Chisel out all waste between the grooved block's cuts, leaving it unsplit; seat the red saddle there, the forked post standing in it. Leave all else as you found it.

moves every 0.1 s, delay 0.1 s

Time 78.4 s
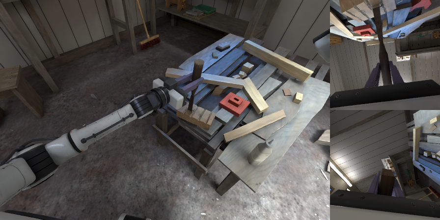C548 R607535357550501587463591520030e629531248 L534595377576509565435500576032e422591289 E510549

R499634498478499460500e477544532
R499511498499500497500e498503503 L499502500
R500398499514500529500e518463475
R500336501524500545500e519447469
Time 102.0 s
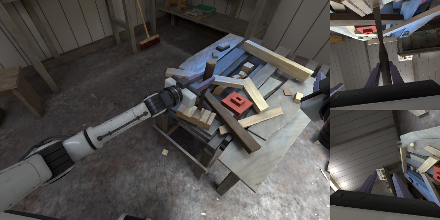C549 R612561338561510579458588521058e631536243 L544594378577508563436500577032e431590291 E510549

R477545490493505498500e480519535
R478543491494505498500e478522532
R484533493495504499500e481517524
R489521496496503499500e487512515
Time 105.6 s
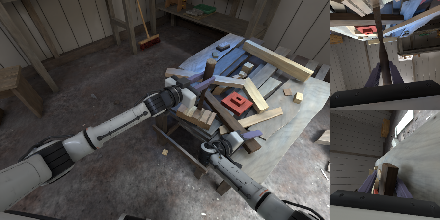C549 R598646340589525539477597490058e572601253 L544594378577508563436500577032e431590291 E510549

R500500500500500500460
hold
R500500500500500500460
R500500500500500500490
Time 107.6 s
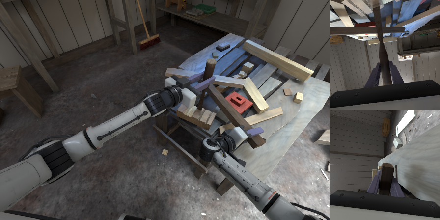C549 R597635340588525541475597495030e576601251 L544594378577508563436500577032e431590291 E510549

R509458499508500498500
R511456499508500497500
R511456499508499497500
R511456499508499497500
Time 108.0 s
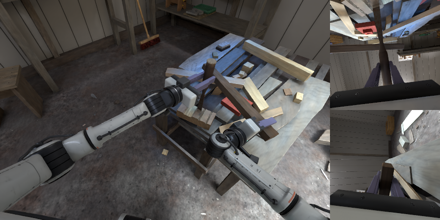C549 R601618339588518544479598502030e584599249 L544594378577508563436500577032e431590291 E510549

R511456499508500497500
R511456499507500498500
R511456499507499498500e511497495
R511456499507498498500
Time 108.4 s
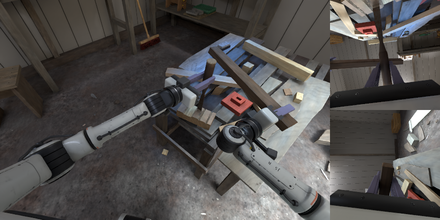C549 R605599338588510547484598509030e592596248 L544594378577508563436500577032e431590291 E510549

R511457501507496498500
R510456503507494498500
R509457505506491499500
R508458508506489500500
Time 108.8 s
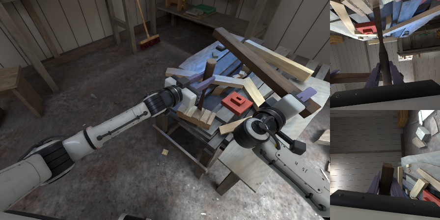C549 R610580339584503554487598514030e599593246 L544594378577508563436500577032e431590291 E510549

R507460510505486501500
R506464512503484501500e531477486
R504466512503483502500e531474484
R503468512502483502500
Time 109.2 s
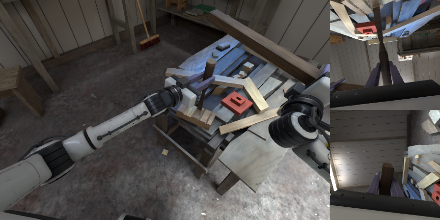C549 R612564344569500572485598514030e611584240 L544594378577508563436500577032e431590291 E510549

R502470512502483503500
R502472511502484503500
R501482506501491502500
R501493502501498502500
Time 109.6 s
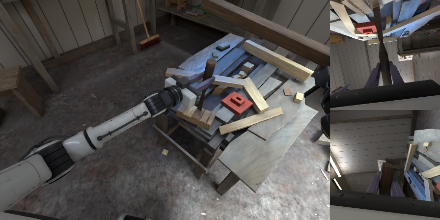C549 R613552349549499587481598511030e623572232 L544594378577508563436500577032e431590291 E510549

hold
hold
R500499499501500503500
hold
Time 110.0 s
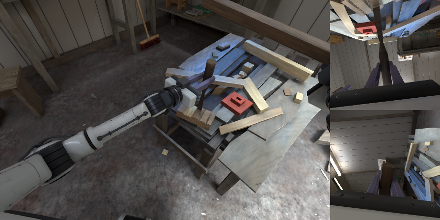C549 R613551349549500587481598511030e624571232 L544594378577508563436500577032e431590291 E510549

R491503504501500501500
R475509513499500498500
R463514519497500495500
R460515520497499494500
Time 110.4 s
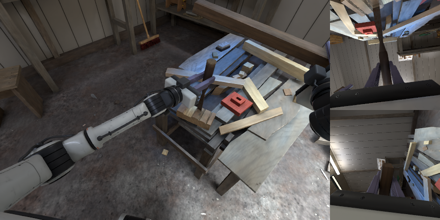C549 R607554352549500587485598508030e621574236 L544594378577508563436500577032e431590291 E510549

R461515520497498494500
R461515520497499494500e476511528
R466517517497499496500e478509522
R476520511498499498500
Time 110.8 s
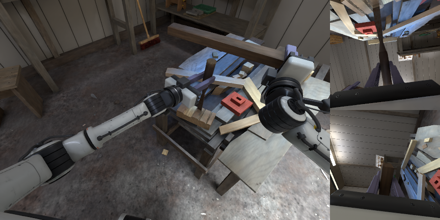C549 R590561361549500587497600502030e609581250 L545594378577508563436500577032e431590291 E510549

R488522505500499500500
R495522502
R499516500501499502500
hold
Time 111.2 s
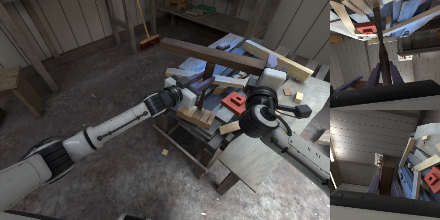C549 R585571364549500587500600500030e604585252 L544594378577508563436500577032e431590291 E510549

hold
hold
R499494501
R497489503
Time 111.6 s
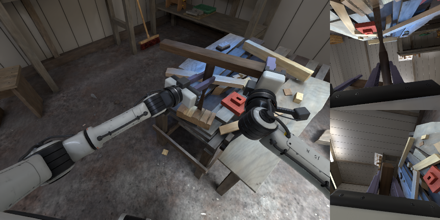C549 R585572364548500588500600500030e604586251 L545594378577508563436500577032e431590291 E510549

R493490506
R490498507
R493505505
R497509502500500500512
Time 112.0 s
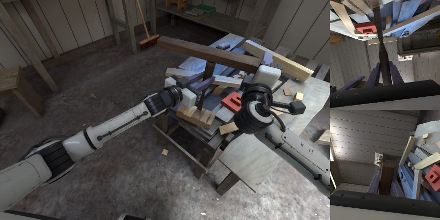C549 R582570366549500587500600500030e601585254 L544594378577508563436500577032e431590291 E510549

R499507500
hold
hold
hold
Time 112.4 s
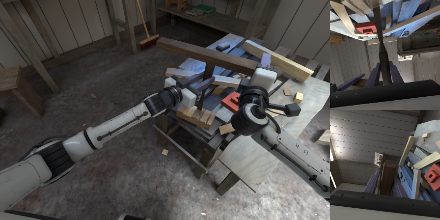C549 R582572366549500587501600500042e600586255 L544594378577508563436500577032e431591291 E510549

hold
hold
hold
R501500501
R503500506
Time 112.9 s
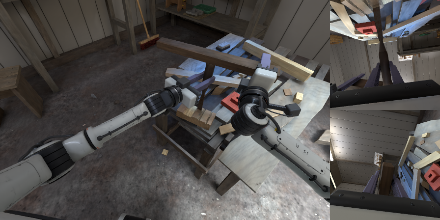C549 R582572366549500587500600500042e600586254 L545594378577508563436500577032e431590291 E510549

R506500511
R506500513
R507500513
R507500513
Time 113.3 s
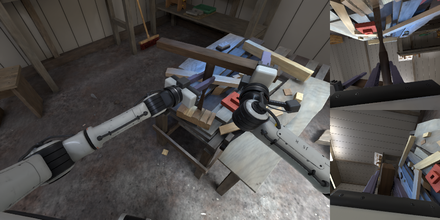C549 R584572370549500587500600500042e600585256 L544594378577508563436500577032e431590291 E510549

R506500512
R503499508
hold
hold
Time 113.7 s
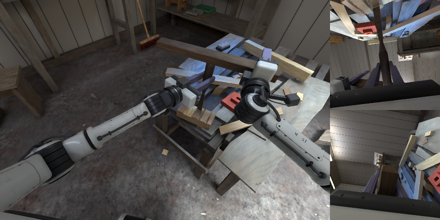C549 R586572375549500587500600500042e600584258 L544594378577508563436500577032e431590291 E510549

R500501499500500501460
R500501499500500500460
R500500500500500500460
hold
R500500500500500500468
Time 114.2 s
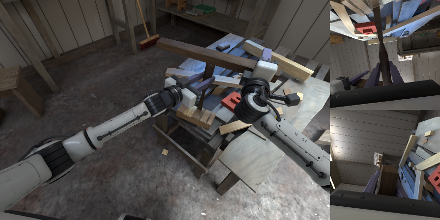C549 R586572375549500587500600500031e600584258 L544594378577508563436500577032e431590291 E510549

hold
hold
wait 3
R533482483503500505500e528489482 L500502500
R566465467506501511500e552478461 L500504500
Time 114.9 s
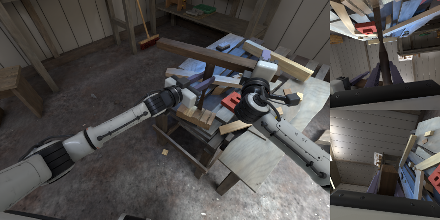C549 R587572374548501588499600499030e600584258 L545594377577508563436500577032e431590291 E510549

R581453459508501515500
R577446460509502518500
R568404465517503531500e537456470
R550380473521502539500e522458496
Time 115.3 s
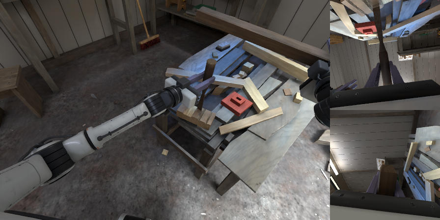C549 R620551357549501587478597511031e622572237 L544594378577508563437500577032e431590291 E510549

R508470494505501511500e503491504
R474594515484501473500e487529498
R473664518473501452500e480545490
R487649505475500454500e481538488
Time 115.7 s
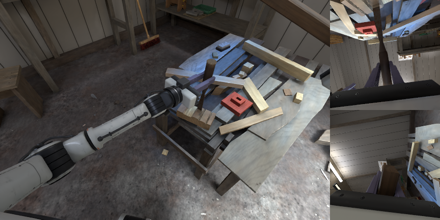C549 R621556357550501587483598509032e625567235 L545594378577508563437500577032e432591291 E510549

R497528498496500491500e497507496 L500504500
R502404497515499529500e511477509
R521340489525499547500e520457512
R531357481524499545500e518458510
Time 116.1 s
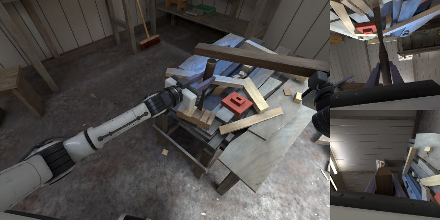C549 R622552356550499586481597512038e623572234 L545594378577507563437500577032e432591291 E510549

R505471494505500511500
R474597515483500472500
R474665518472500452500e480545488
R486653506475500453500e481538488
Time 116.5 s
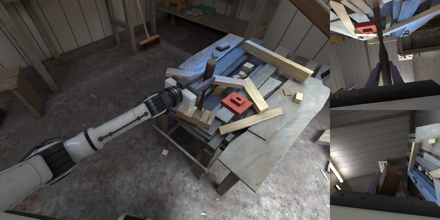C548 R624545356550501587473595515034e625568235 L545594378577507563437500577032e432591291 E510549

R496531499496499490500e497507497
R496424499512499524500e509483508
R494448500505499514500
R493530502493499492500
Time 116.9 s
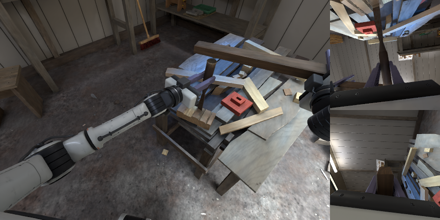C549 R621563357551498586492599507033e623573234 L545594378577507563437500577032e432591291 E510549

R496550503491500488500
R497520501
hold
R500504500
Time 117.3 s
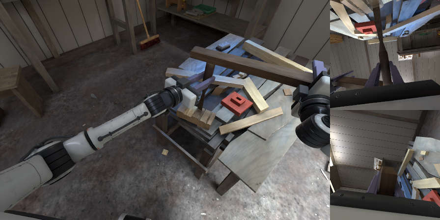C548 R618572358550500587501600500030e621575234 L545594378577507563436500577032e432591291 E510549

R500496500500500501500
R503465498505502510500
R509424494512503523500e508482510 L499504500
R525384486520502539500e515467510 L499504500
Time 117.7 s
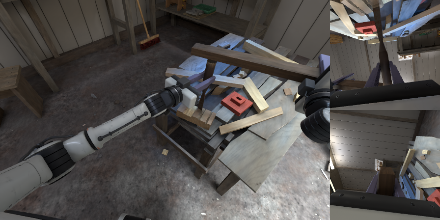C549 R619562357552499586493600505032e621574234 L545594378577507563437500577032e432591291 E510549

R536373480523500544500e515462511
R510463493507500515500e504489504
R475583514486500477500e489526496
R471656519474501455500e481544487
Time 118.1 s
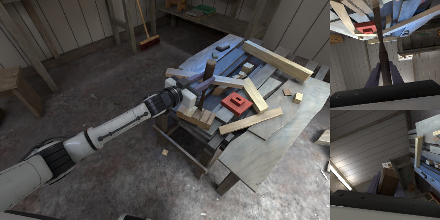C548 R626534353552501585463590521034e627563238 L545594378577507563437500577032e432591291 E510549

R485663508472500450500e480540485
R495557499491499483500e494513492
R498426498512499524500e508484508
R515351491524499544500e518462514
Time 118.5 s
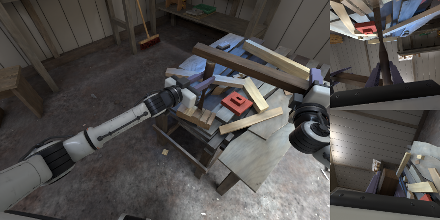C549 R621572356553499585500600501031e620577233 L544594378577507563437500577032e431591291 E510549

R532348481526499548500e519456514
R516436489513499523500
R480562511490500485500
R471647520476501460500
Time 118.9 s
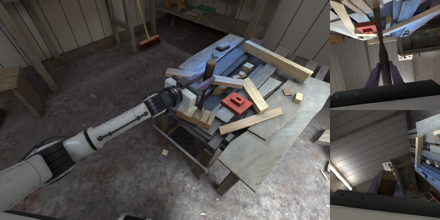C548 R627531353552501585461589523033e627563238 L545594378577507563437500577032e432591291 E510549

R482671511472500449500e480543483
R494585500486499474500
R497449499508499515500
R495424500511499521500
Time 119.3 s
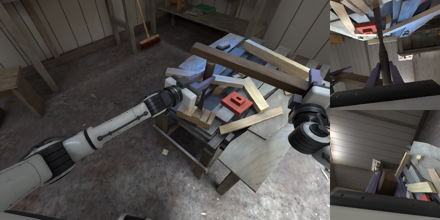C549 R621575357553499585502600499031e620577233 L544594378577507563437500577032e431591291 E510549

R493504501498499499500
R495550503492500488500
R497532501495500492500
R499506500
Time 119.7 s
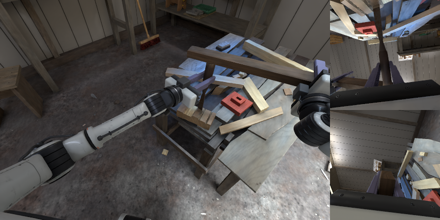C549 R619571357553499585501600501030e620576234 L545594378577508563436500577032e431590291 E510549

hold
hold
R493495504e499498508
R481484510e493501519
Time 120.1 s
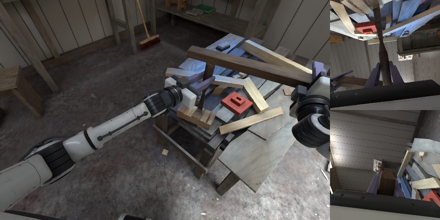C548 R618572357553500585500600500030e620577234 L545594378577507563436500577032e432591291 E510549

R467482516500501500500e482508530
R459489520
R455494523502500505500
R455497523502500505500
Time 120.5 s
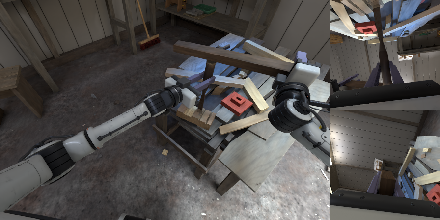C549 R604567365554499584503600498030e613580246 L545594378577508563437500577032e432590291 E510549

R464504517
R479516509501499503511
R492518504500499502500
hold
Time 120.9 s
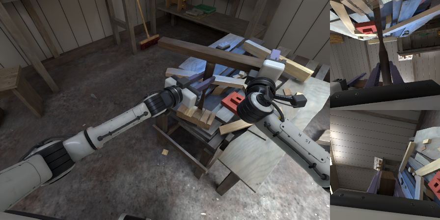C549 R592570371555499583502600500030e600585257 L545594378577507563437500577032e432591291 E510549

hold
hold
hold
hold
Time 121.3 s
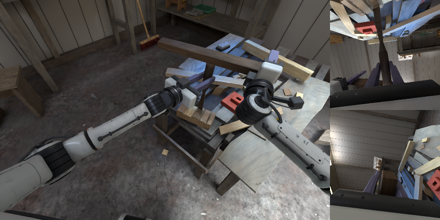C549 R591572371555500584500600500041e599586257 L545594378577507563437500577032e432591291 E510549

R497501502500499500500
R493501505500498500500
R490501508500496500500
R489501508500496500500
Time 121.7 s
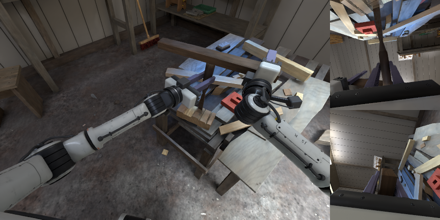C549 R590572372554500584500600500041e599586257 L545594378577507563437500577032e432591291 E510549

R492500506500497500500
hold
hold
R501501500500500500460
hold
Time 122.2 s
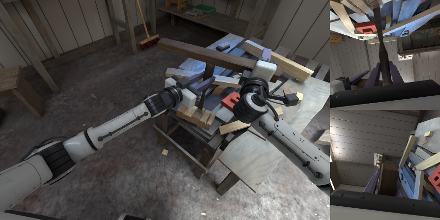C549 R586572375550500587500600500041e598585258 L545594378577507563437500577032e432591291 E510549

hold
R500500500
hold
hold
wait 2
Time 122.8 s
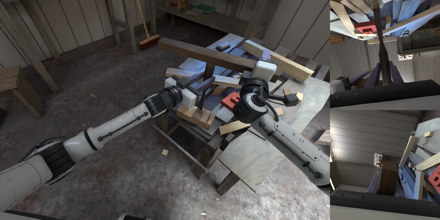C549 R587572375550500587500600500030e598585258 L545594378577507563437500577032e432591291 E510549

R524486483502500505500e523493485 L499498500
R547473466504500509500e543486467 L499493498
R553466462506501511500e544482462 L495493492499500501500
R545468466506502510500 L493494485499500501500
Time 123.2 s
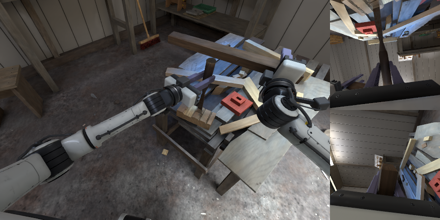C549 R599565365549501587494600503030e608582250 L544593377577509563436500577032e430590292 E510549

R543470468505502509500 L493501487499499501500
R545462468507502513500 L496503492
R548418471515502528500 L498506497
R544383475521501539500e520460501 L499506499
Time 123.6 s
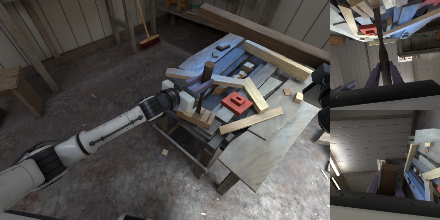C549 R618551351550500587478597512030e622573234 L541594372576510564436501577032e427592289 E510549

R510461492507500514500e506486503 L500506500
R475581513486501477500e489524498
R472656519473501456500e481543488
R485662507473500450500e480540484
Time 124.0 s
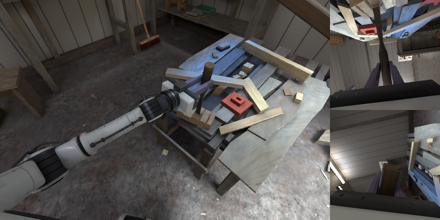C549 R619552351551501586479597511032e626568233 L542594372576509564436500577032e427592288 E510549

R496555498491499482500e494512492
R497424498512499523500e508484509
R514349491524500544500e518463516
R532347480526499548500e519457514
